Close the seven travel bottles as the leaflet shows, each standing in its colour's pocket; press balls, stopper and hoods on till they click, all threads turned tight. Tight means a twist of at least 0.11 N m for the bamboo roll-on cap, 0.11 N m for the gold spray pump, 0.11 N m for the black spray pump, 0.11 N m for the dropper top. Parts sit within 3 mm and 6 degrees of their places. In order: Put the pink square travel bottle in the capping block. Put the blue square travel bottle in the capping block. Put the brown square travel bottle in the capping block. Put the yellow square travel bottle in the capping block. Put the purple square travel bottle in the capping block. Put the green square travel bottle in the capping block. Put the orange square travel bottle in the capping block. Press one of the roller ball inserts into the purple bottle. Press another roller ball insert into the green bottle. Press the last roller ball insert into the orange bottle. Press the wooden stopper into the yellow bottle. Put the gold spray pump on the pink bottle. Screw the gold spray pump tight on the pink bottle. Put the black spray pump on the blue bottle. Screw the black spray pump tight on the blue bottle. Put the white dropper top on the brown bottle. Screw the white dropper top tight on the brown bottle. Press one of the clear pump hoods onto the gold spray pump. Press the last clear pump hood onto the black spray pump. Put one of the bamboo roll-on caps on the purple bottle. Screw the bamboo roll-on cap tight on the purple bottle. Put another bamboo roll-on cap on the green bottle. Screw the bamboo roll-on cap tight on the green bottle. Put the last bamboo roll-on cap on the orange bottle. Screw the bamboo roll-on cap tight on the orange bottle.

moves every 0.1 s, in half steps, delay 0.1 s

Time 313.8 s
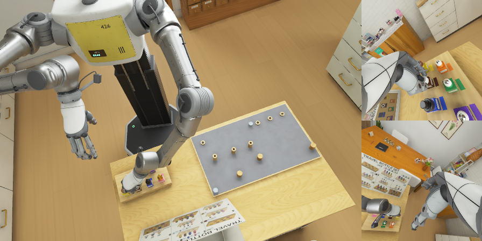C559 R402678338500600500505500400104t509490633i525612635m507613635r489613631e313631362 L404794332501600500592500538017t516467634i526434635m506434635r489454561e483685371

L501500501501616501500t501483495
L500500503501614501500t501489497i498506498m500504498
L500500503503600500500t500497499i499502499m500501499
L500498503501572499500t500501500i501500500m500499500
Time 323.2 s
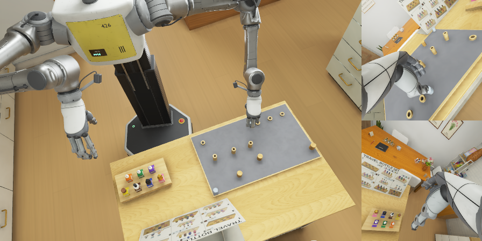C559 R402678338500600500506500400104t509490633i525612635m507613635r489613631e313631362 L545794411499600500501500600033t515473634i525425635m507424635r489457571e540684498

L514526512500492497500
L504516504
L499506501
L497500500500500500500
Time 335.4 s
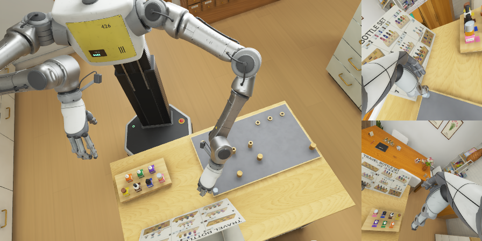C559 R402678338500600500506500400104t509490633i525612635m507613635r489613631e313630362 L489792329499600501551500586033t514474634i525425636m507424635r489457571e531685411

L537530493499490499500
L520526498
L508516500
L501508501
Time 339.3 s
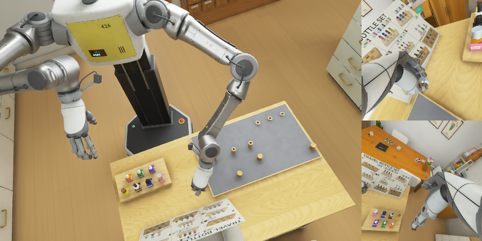C559 R402678338500600500505500400104t509490633i525612635m507613635r489613631e313630362 L476792330500600500538500593016t516467634i526436636m507435635r489455562e530696415

L388464515500488500500t501486496r500499499
L391464515500488500500t501486496i499509497r500499499e467526468
L391464515500490500500t501486496
L389464514500490500500t501486496
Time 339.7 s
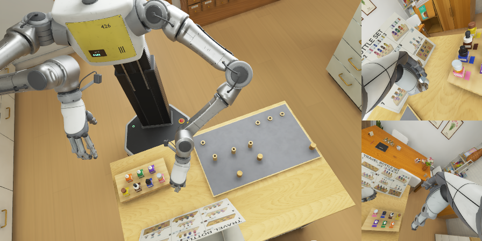C559 R402678338500600500506500400104t509490633i525612635m507613635r489613631e313631362 L454785333500600500529500596016t516467634i526436636m507435635r489454560e525702412

L389464514500490500500t501486496i498508497
L389468514500488500500t501486496m499505498e438532454
L401478514500490500500t501486496e436530456
L410488513500492500500t501486496e436530461
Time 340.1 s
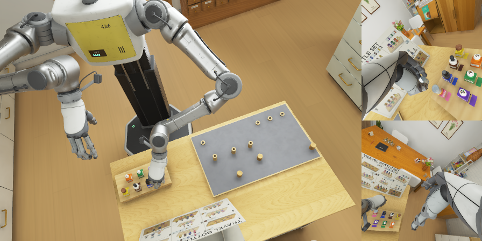C559 R402678338500600500505500400104t509490633i525612635m507613635r489613631e313630362 L431778335499600500522500598016t516467634i526436636m507435635r489454560e515708404

L432504512501494499500t501486496
L452514507500494500500t501486496
L474520505t501486496
L489516502t501486496
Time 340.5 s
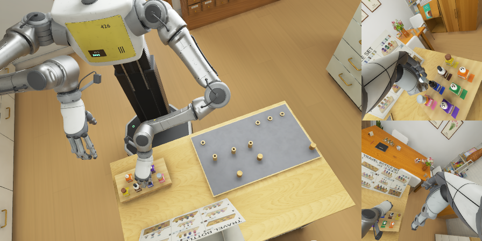C559 R402678338500600500506500400104t509490633i525612635m507613635r489613631e313630362 L419780337499600500517500599016t516467634i526436636m506435635r489454560e504714399

L497508503t501486496
Lt501486496
Lt501486496
Lt501486496
Lt501486496i498509497
Lt501486496
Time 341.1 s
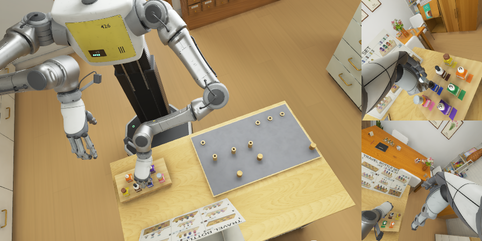C559 R402678338500600500506500400104t509490633i525612635m507613635r489613631e313630362 L418782337499600500517500599016t516467634i526436636m506435635r489454560e502716399

Lt501486496
Lt501486496
Lt501486496
Lt501486496
L500500503t501486496
Lt501486496
Lt501486496
Lt501486496
L499498501t502478493i498513495m500508497r500500501
L497502500t503470488i497517493m500512495
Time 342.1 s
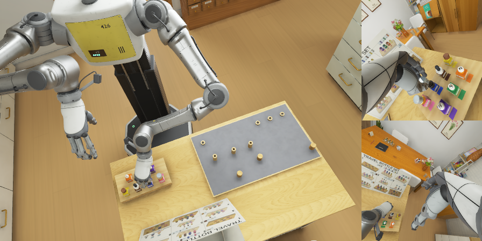C559 R402678338500600500506500400104t509490633i525612635m507613635r489613631e313630362 L418782337499600500517500599015t516467634i526436636m506435635r489454560e503716399

L497506500t503470488
L499508501t503470488i496517493m499513495r500500499
L499508501t503470488i496518493
L499510501t503470488
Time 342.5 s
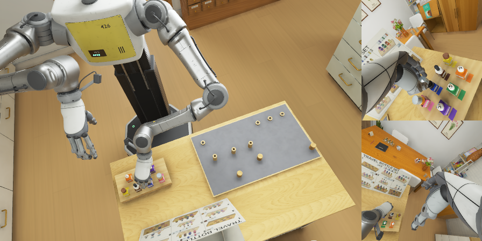C559 R402678338500600500506500400104t509490633i525612635m507613635r489613631e313630362 L418783336499600500517500599014t516466634i526436635m506436635r489454560e502717399

L500510503t503470488
L500510503t502470488
L499510501t502470488
L499510501t502470488
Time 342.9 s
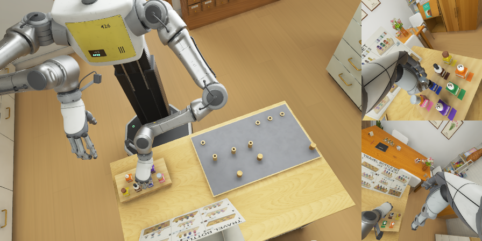C559 R402678338500600500506500400104t509490633i525612635m507613635r489613631e313630362 L418786336499600500517500599014t516466634i526436636m506436635r489454560e501718400

L499510501t502470488
L500510503t502470488
L500510503t502470488
L500510503t502470488e495500494
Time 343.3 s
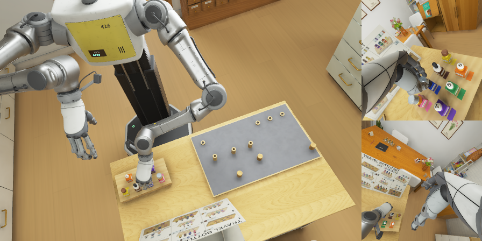C559 R402678338500600500506500400104t509490633i525612635m507613635r489613631e313630362 L418788336499600500517500599014t516466634i526436636m506436635r489454560e501720401

L499510501t502470488
L500514503t502470488
L500518503t502470488
L500522503t502470488
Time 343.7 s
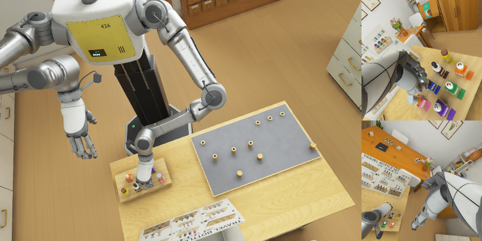C559 R402678338500600500506500400104t509490633i525612635m507613635r489613631e313631362 L418789336499600499517501599014t516466634i526436636m506436635r489454560e501719400

L500524503t502470488
L501498501t503469488i497516494m500513494
Lt503469488
Lt503469488
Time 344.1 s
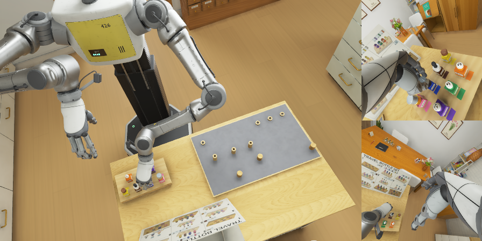C559 R402678338500600500506500400104t509490633i525612635m507613635r489613631e313631362 L418789336499600500517500599014t516467634i526437636m506436635r489454560e500720400

Lt503469488
Lt503469488
L498502504t503469488
Lt503469488
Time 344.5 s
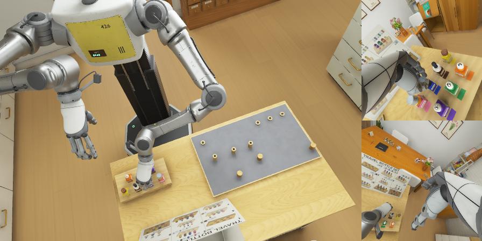C559 R402678338500600500506500400104t509490633i525612635m507613635r489613631e313631362 L418789336499600500517500599014t516467634i526437636m506436635r489454560e501720400

L500500503t502481494i498510496m500508496
L500496500t500497499i500502499m500501499
L501494499t500501500i500499500m500499500
hold
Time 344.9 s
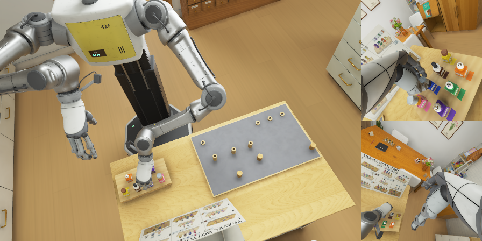C559 R402678338500600500505500400104t509490633i525612635m507613635r489613631e313631362 L418789336499600500517500599016t515468634i526436635m505435635r489454560e500720400

L499492501i500499500m500499500
L497486503t500500499i500499500
L500478503t500503500i500496500m500496500
L504464502t499507500i500490500m500491500r500502504
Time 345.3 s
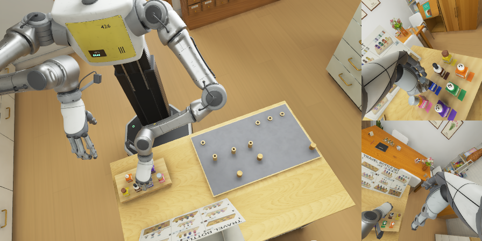C559 R402678338500600500506500400104t509490633i525612635m507613635r489613631e313630362 L418787336499600500517500599020t515469634i526434636m506434635r489454560e501719400

L518458499500496500500t500502500i500495500m501496500r500502505
L547462497500490500500t500503500i500496500m501496500r500501506e532470502
L577474497501484499500i499497500m501497500r500501506e546468514
L601486496501480499500t500501500r500501505e556472530
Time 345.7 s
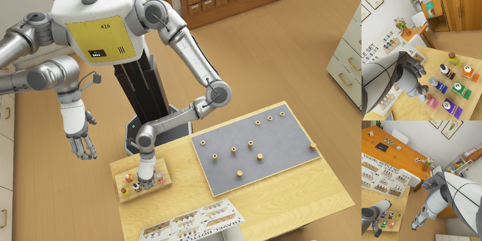C559 R402678338500600500506500400104t509490633i525612635m507613635r489613631e313630362 L424780335499600500512500599031t515474634i526426636m506427635r489456566e505715400

L612496496500478500500i500499500r500501504e558476541
L616502498500478500500r500500502e557476546
L619506501499478499500e554476545
L616506504499478499500e550476544
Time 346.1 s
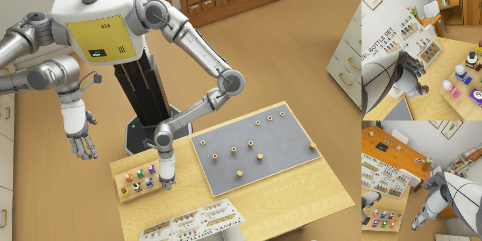C559 R402678338500600500506500400104t509490633i525612635m507613635r489613631e313630362 L448779334499600500497500600034t514475634i526424636m507424635r489457571e517709408

L614506505499478499500e545476545
L614506508500480500500e541474544
L616506509501480499500e538472544
L616504512501480499500e535472544
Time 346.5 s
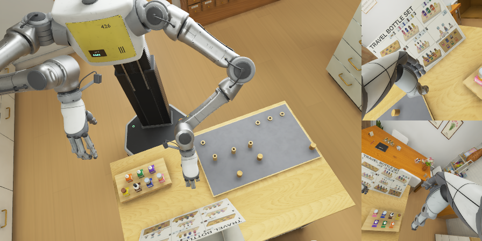C559 R402678338500600500506500400104t509490633i525612635m507613635r489613631e313630362 L472781335499600500482500598034t514475634i526425636m507424635r489457571e528704418

L614506513500480500500e531474542
L614506516499480499500e530474541
L614504519499480499500e527474538
L614504522499480499500e524474538
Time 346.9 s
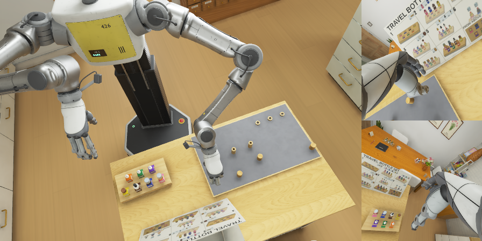C559 R402678338500600500506500400104t509490633i525612635m507613635r489613631e313631362 L496783338500600500468500595034t514475634i526425636m507424635r489457571e535698428

L612504523500480500500
L612506526500480500500
L612506526499480499500
L612504529499478499500e513480526
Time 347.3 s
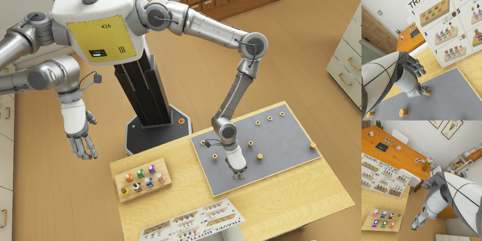C559 R402678338500600500506500400104t509490633i525612635m507613635r489613631e313631362 L520784342499600500455500589034t514475634i526425636m507424635r489457571e540692436

L609504532500478500500
L611504533501480499500
L611504536500480497500
L609504537499478499500
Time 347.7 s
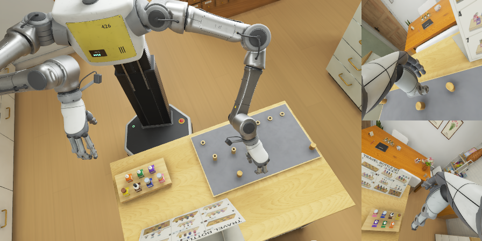C559 R402678338500600500506500400104t509490633i525612635m507613635r489613631e313631362 L544786348499600500442499582034t514475634i526425636m507424635r489457571e543688443

L609504537499478499500e504492513
L609506540499478499500e503492506
L609504540500478497500e501498504
L608504541500476500500
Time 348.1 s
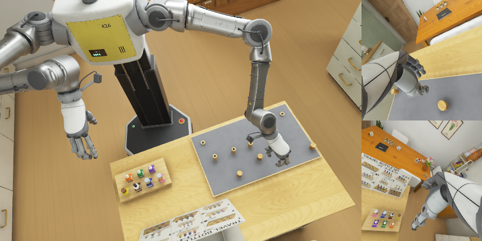C559 R402678338500600500506500400104t509490633i525612635m507613635r489613631e313630362 L567788356499600500430500572034t514475634i526425636m507424635r489457571e544685446

L606504543500476500500
L606504546500476497500
L605504547500476497500
L605504547500474497500
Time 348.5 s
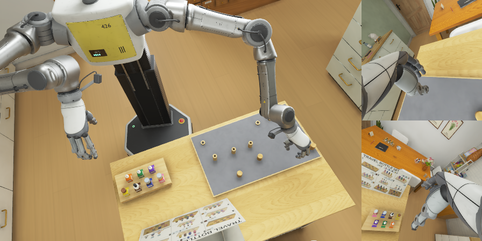C559 R402678338500600500506500400104t509490633i525612635m507613635r489613631e313631362 L590789364499600500419499559034t514475634i526425636m507424635r489457571e545686448

L600508545500476497500e488524473
L586514542500478497500
L573516533500480497500
L553522527501486499500
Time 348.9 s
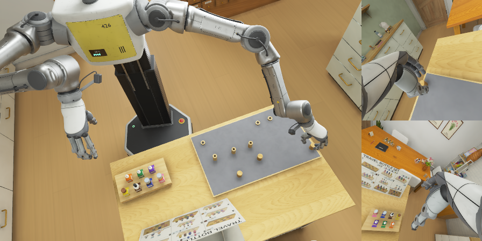C559 R402678338500600500506500400104t509490633i525612635m507613635r489613631e313631362 L610792373499600499410499544034t514475634i526425636m507424635r489457571e543690444

L533522518501490499500
L515518510
L501512504500498497500
hold
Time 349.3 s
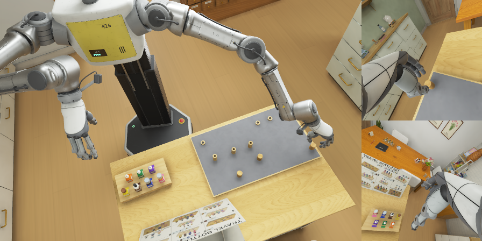C559 R402678338500600500506500400104t509490633i525612635m507613635r489613631e313631362 L617796376499600500408499539034t514475634i526425636m507424635r489457571e539697438

L494500503
hold
hold
hold
hold
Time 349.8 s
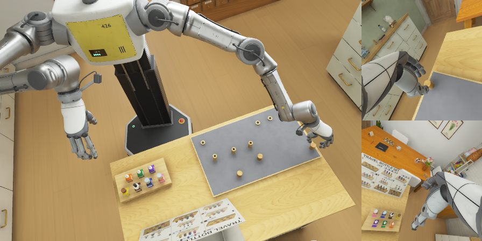C559 R402678338500600500506500400104t509490633i525612635m507613635r489613631e313631362 L617797376500600500408500539034t514475634i526425636m507424635r489457571e538699437

hold
L493494504
L491494505
hold
hold
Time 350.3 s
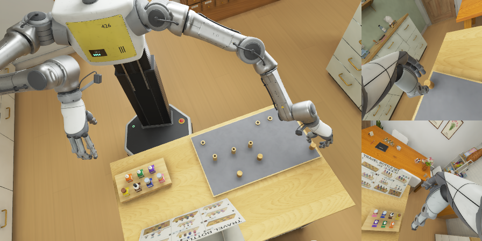C559 R402678338500600500506500400104t509490633i525612635m507613635r489613631e313631362 L617797376500600500408500539034t514475634i526425636m507424635r489457571e538698438

hold
L496508504
L494522505
L494534505
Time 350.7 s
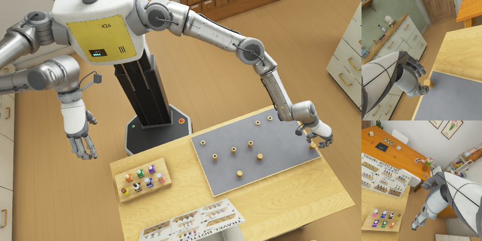C559 R402678338500600500506500400104t509490633i525612635m507613635r489613631e313631362 L617799376500600500408500539034t514475634i526425636m507424635r489457571e538699438

L496534504
L494526503
L494512500
L496502504
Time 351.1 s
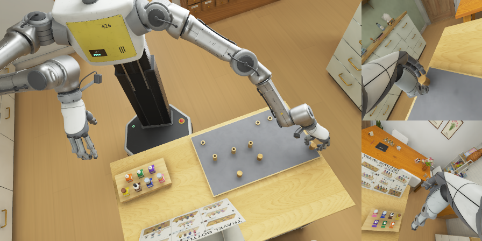C559 R402678338500600500506500400104t509490633i525612635m507613635r489613631e313631362 L617806377499600499408500539034t514475634i526425636m507424635r489457571e532708432

Le493506490
hold
hold
hold
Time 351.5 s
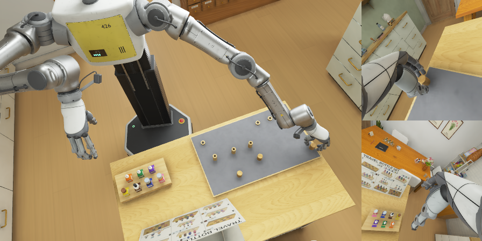C559 R402678338500600500506500400104t509490633i525612635m507613635r489613631e313631362 L617806377500600500408500539034t514475634i526425636m507424635r489457571e530709429

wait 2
L491496503t500499500i500503500m500502500
L490496504t501496500i500506500m500505500
Li500506500m500505500
Lt501496500i500506499m500505500
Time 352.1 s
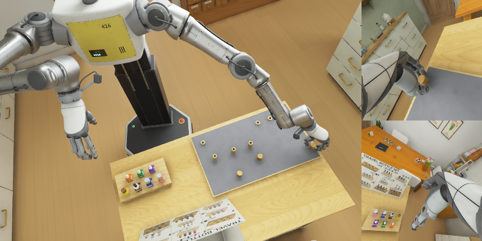C559 R402678338500600500506500400104t509490633i525612635m507613635r489613631e313631362 L616807376500600500408500539030t515473634i526428636m507427635r489457571e530709430

Lt500497500i500506499m500505500
Lt500497500i500505500m500505500
Lt500499500i500504500m500505500
Lt500498499i499500499m500501499
